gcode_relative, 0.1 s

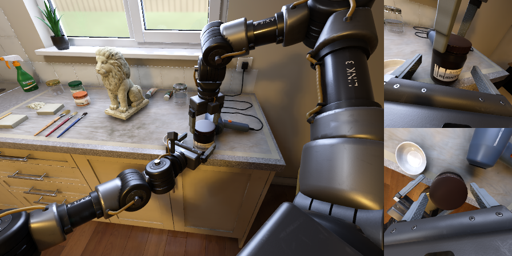R 486 -406 118, 8 -1 -100, -10 -99 0, 94. L 472 -366 71, 33 -93 -14, -94 -34 0, 110. Camera 119 -55 478, 63 -50 -59, -62 -78 0

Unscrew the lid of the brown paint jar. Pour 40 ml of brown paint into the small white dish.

T1 G91 G1 X0.2 Y0.0 Z0.0 A0.1 B1.0 C-0.1 S94.0
T2 G91 G1 X3.9 Y-11.2 Z-2.2
